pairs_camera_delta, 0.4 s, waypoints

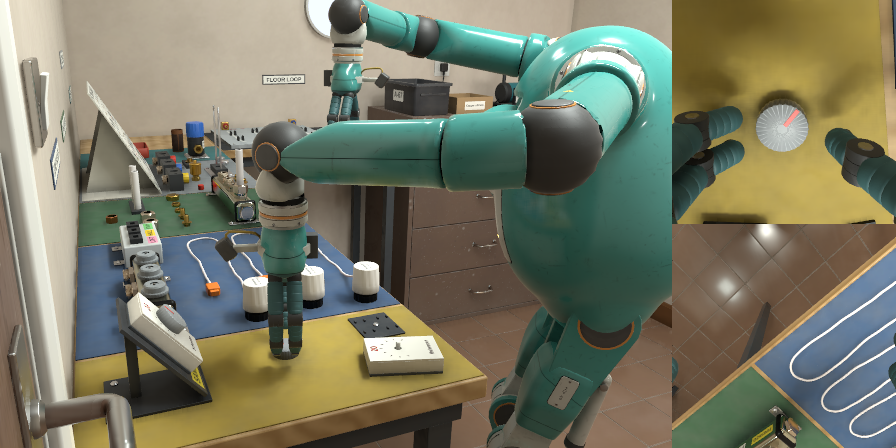R 21 -171 1185, -1 95 30, -28 29 -91, 126, tips 0 -75 146, 12 74 147, -12 74 147. L -66 138 770, -1 95 30, -10 -30 95, 49, tips 0 34 146, 12 -33 147, -12 -32 147. Camera 399, 1 -95 -30

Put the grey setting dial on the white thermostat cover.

R: position x=+0 y=+0 z=+1 rotation rx=+0.0 ry=+0.1 rz=+0.0 | L: position x=-1 y=+13 z=+3 rotation rx=+0.0 ry=+0.1 rz=-0.1 grip=-14 thumb thumb_x=+0 thumb_y=-6 thumb_z=-1 index index_x=+0 index_y=+6 index_z=-1 middle middle_x=+0 middle_y=+5 middle_z=-1
